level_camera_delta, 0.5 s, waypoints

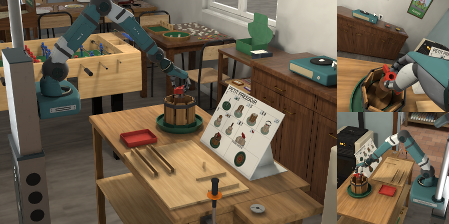R 58 820 2401, 0 94 34, 100 0 -2, 27, tips 15 25 124, 21 67 125, 4 67 126. Base. Camera 1882, 0 37 93, 100 0 0

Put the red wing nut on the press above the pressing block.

R500500500500500500512t500492500i500509500m500509500 B500500500
